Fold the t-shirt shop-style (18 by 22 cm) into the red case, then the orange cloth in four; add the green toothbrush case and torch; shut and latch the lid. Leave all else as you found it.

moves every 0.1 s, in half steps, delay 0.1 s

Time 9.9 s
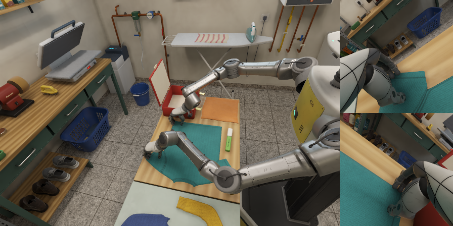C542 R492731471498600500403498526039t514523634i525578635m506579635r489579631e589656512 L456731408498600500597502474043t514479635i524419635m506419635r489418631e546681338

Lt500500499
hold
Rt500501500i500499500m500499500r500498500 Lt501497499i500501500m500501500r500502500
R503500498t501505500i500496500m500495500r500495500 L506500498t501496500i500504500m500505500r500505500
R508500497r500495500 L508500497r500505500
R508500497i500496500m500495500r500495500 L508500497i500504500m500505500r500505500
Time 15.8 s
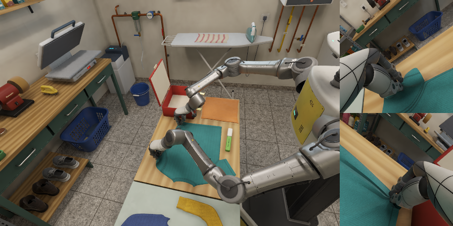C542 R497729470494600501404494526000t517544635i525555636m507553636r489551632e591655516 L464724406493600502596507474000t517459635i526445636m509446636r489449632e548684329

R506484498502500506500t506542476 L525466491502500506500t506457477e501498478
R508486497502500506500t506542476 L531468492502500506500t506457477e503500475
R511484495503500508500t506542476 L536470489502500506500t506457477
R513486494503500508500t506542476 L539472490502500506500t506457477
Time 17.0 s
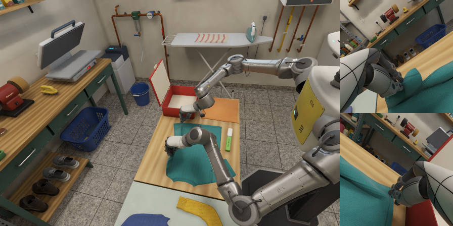C542 R504722468478597506406477525000t519554631i527558637m505541629r489551632e597655521 L485711400478597506594523475000t517459635i526445636m509446636r489449632e556691313

Rt499497501i497493497 Lt506457477e500496496
Rt499500500i497492497m501510504 Lt506457477
Rt502509495i497488495m500503501 Lt506457477
Rm500502501 Lt506457477
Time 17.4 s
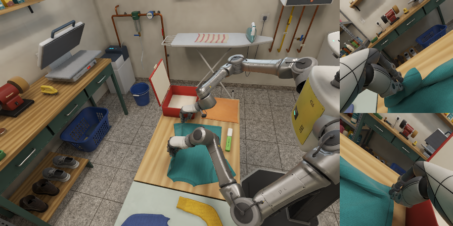C542 R505722468477597506406476525000t519552632i526559637m506548632r489555632e597655521 L488711399477597506594524475000t517459635i526445636m509446636r489449632e557692311

Rt501503498i498491497m500503502 Lt506457477
Rt499495501i498496499m500506503 Lt506457477
Rt499495501i498497499 L504496500t506457477
Rt499495501 Lt506457477
Ri499497499 L502498499t506457477
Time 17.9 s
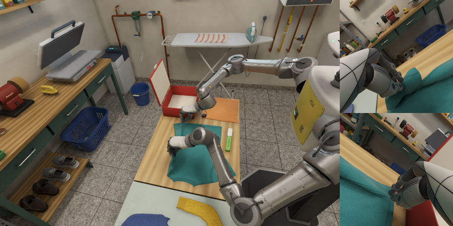C542 R505722468477597506406476525000t519550632i526558637m506550633r489555632e597655521 L488710399477597506594524475000t517459635i526445636m509446636r489449632e557692311

Lt506457477
Rt499497500 L502498499t506457477
L502498499501500502500t506457477
Lt506457477
Ri500498500 Lt506457477
Lt506457477
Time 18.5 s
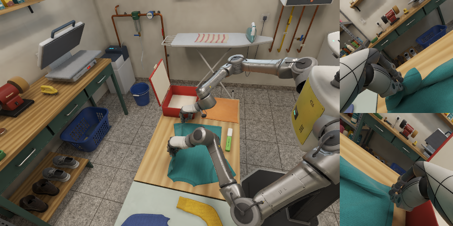C542 R505722468477597506406476525000t518548631i526557636m506551633r489555632e597655521 L488710399477597506594524475000t517459635i526445636m509446636r489449632e557692311

Lt506457477
R501496497t499496501i500501500m500504502r500502500 Lt506457477
R497494495499500498500t497482504i501514503m501512503r500511501 Lt506457477
R491492489498500494500t494464503i502532503m501530504r500530502 Lt506457477
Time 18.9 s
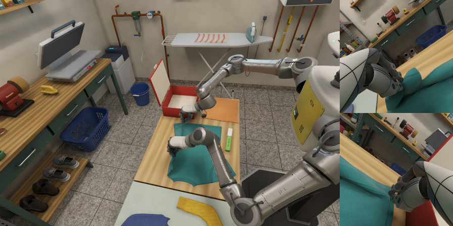C542 R504722468477597506406476525000t518547631i527557637m506554635r489555632e597655521 L488710399477597506594524475000t517459635i526445636m509446636r489449632e557692311

R486488485499500491500t493460500i501536500m500538500r500539500 Lt506457477
R482486483498502489500i499525498 Lt506457477
R483486480497500488500t498488498i498517497m500516497r500514498 Lt506457477
R484488479495500489500i498510497r500504499 Lt506457477
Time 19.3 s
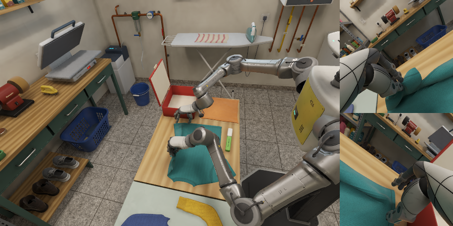C542 R502720465483598505405482526069t511506634i527590640m506592636r489594633e593653518 L488711399477597506594524475000t517459635i526445636m509446636r489449632e557692311

R483488480495500489500i499510497 Lt506457477
R484490479497500488500i500505497m500501500 Lt506457477
R484490479498500489500i500499498 Lt506457477
R486492478498500489500t500501501 Lt506457477
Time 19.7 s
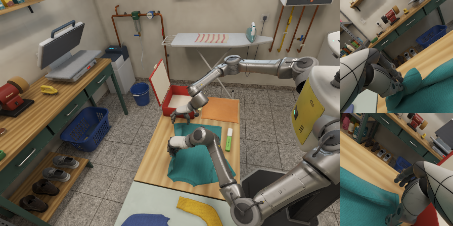C542 R498719460492600502404491526080t511503633i526601636m506597635r489598632e588651513 L488710399477597506594524475000t517459635i526445636m509446636r489449632e557692311

R485494481498500489500i499497499 Lt506457477
R486496478496500490500 Lt506457477
R488498477496500490500 Lt506457477
R488500474496500490500 Lt506457477
